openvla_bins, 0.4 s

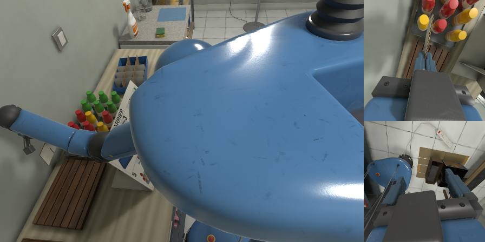R 681 -47 1101, 7 65 76, 96 -24 11, 94. L -534 70 953, 5 37 93, 100 -8 -3, 6. Base. Camera 1761, -7 -64 -76

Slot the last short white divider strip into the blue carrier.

128 128 128 128 128 128 255 139 106 137 129 91 85 0 128 128 128
